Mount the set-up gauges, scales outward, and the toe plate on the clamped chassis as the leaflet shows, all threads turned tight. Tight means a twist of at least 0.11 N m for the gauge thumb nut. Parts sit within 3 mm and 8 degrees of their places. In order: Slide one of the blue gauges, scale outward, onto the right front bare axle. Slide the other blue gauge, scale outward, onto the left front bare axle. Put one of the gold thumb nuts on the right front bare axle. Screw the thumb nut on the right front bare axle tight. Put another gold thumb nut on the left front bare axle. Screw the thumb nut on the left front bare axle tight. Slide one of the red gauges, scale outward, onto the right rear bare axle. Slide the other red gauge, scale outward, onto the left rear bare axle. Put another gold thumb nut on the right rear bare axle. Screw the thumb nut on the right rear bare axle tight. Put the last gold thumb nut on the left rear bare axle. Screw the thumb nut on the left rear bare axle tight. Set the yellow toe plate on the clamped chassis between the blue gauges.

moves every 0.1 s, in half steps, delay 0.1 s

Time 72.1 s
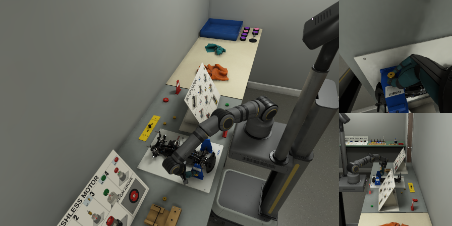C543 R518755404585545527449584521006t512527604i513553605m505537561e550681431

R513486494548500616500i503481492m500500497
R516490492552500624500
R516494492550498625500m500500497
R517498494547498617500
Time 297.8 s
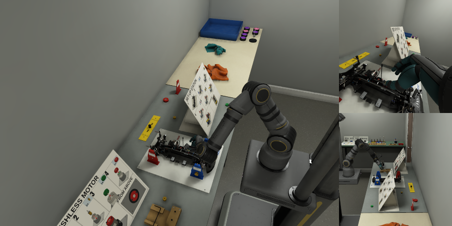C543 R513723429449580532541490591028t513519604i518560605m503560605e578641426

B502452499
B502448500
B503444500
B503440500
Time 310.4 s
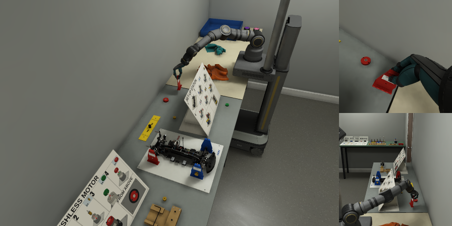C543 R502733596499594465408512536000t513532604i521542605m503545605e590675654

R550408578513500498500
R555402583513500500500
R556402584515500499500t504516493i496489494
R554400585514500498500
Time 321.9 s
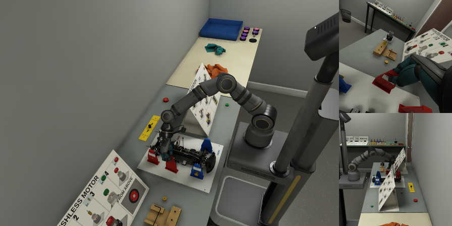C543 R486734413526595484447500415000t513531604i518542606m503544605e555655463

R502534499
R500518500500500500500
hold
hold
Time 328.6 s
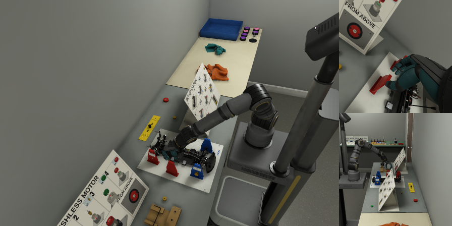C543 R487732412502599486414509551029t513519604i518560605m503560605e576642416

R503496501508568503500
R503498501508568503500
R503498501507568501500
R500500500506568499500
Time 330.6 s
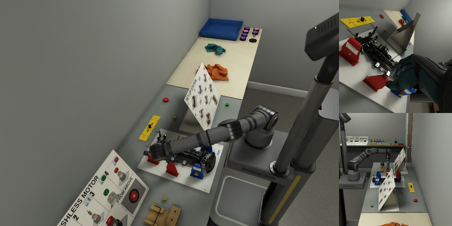C543 R487731413501600500548499588029t513519604i518560605m503560605e553676407

R501532502
R501538502
R501540502
R499538503
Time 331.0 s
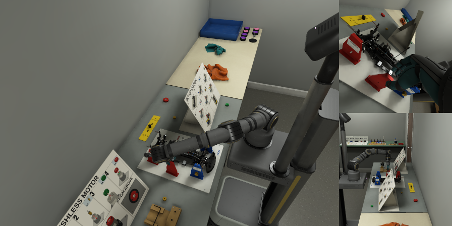C543 R487736413500600500548500588029t513519604i518560605m503560605e553677406

R499532503
R501522502
R501512502
hold
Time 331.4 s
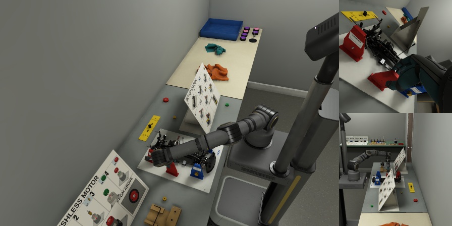C543 R487742413500600500548500588029t513519604i518560605m503560605e552680406

hold
Rt500503500i500497500m500498500
Rt500505500i500494500m500496500
Rt500505500m500496500
Rt500504500i500494500m500496500
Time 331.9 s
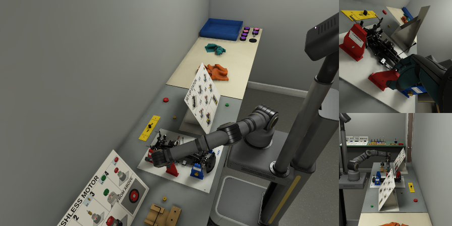C543 R487743413500600500548500588025t513521604i518557606m503558605e552680406

Rt500504500i500494500m500496500
Ri500494500m500496500
Rt500504500i500494500m500496500
Rt500504500i500494500m500496500
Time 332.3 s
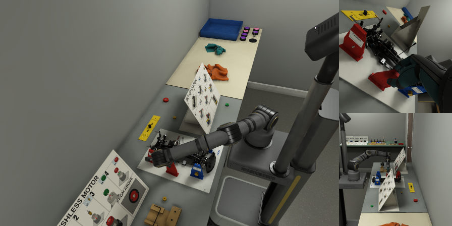C543 R487743413500600500548500588012t513526604i518549606m503552605e552680406

Rt500504500i500494499m500495500
Rt499504500i500495499m500495500
Rt499504500m500495500
Rt500499500i500499500m500495500
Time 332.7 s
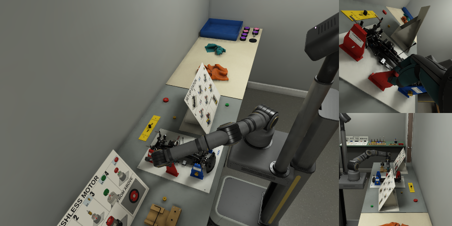C543 R487743413500600500548500588004t513529605i518544605m503547605e552680406

Rt500503499i499497499m500500499
Rt501510496i499493497m500499498
Rt502517494i499490496m500497498
Rt502518493i499489495m500496498
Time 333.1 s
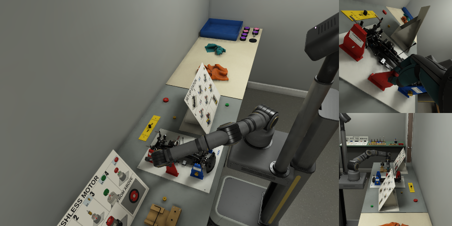C543 R487743413500600500548500588000t513531604i518543605m503545604e552680406

Rm500495498
R501490502
R501482502m501495498
R501466502
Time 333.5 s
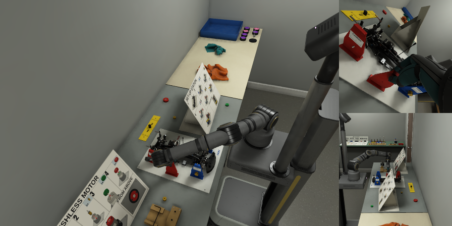C543 R487743413500600500548500588000t512532604i518543605m503545605e552680406

R501458502
R501458502
R501468502
R501480502
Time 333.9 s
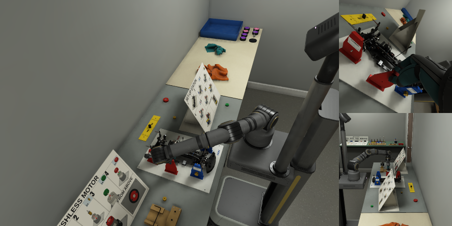C543 R487736413500600500548500588000t512532604i518543605m504545605e553677406

hold
hold
hold
R499486516
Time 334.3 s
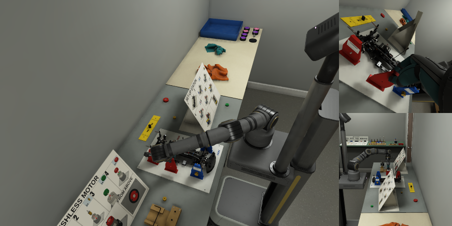C543 R487734413500600500548500588000t512532604i518543605m504545605e553676406

R497468535
R494440565
R492418589502500499500
R492414606
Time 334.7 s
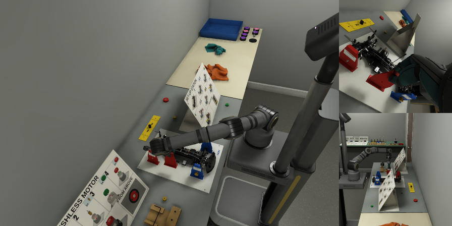C543 R487727420500600500548500588000t512532604i518543605m504545605e553673408

R491424618e498464532
R491446630502502499500
R490468637
R489486644
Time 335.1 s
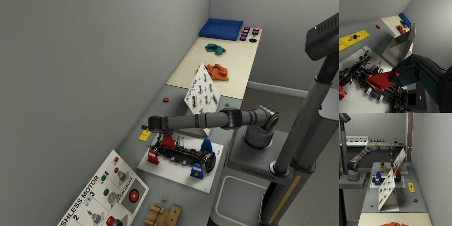C543 R485714444501600501549499587000t512532604i518543605m504545605e552665416

R489494648502500499500
R490500648
R490510639504500498500
R492536615
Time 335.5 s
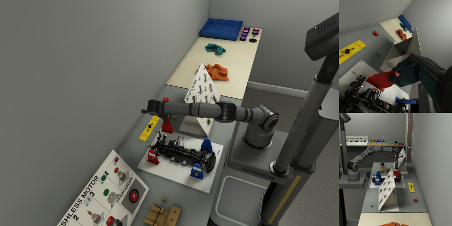C543 R483715470502600501549498587000t512532604i518543605m504545605e548665426

R493566586t503516494i498489495
R496596551
R495612522503502501500
R496602500
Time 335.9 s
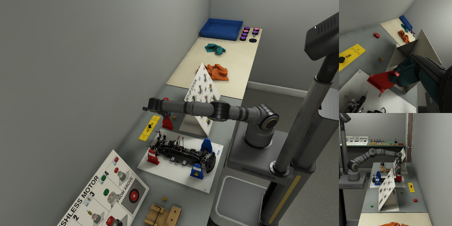C543 R482727481502600502549497587000t512532604i515543605m504544605e544670431

R494582487
R494554483
R493532486
R496514493
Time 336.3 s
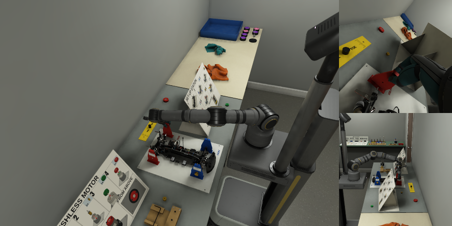C543 R481741479502600503550496587000t512532604i515543605m504544604e542677430

hold
hold
hold
R501498502500496500500i501487494m500497498
R500498500500492500500
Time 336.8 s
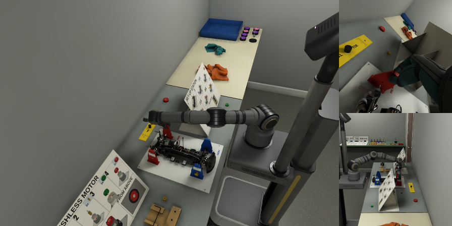C543 R480742478502600503550496587000t512532604i515543605m504544604e542678430

R500498500501486502500i499489495
R499498498502482504500i495493497m500494497
R501498497502482504500
R502498499502486504500i498490496
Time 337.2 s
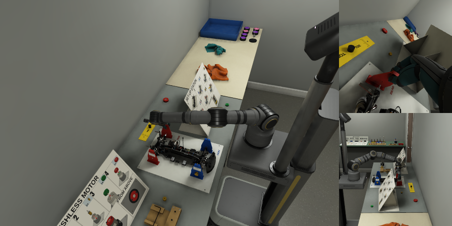C543 R480742478501600504543496590000t512532604i519542605m504546605e543676427

R500498500501492502500i499488495m500495498
hold
hold
R501498502i496491495
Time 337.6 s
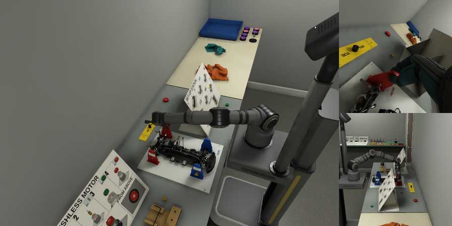C543 R480742478499600505538496593000t513532604i521542605m503545605e544674425

hold
hold
R501498502500504500500
R501498502499508498500
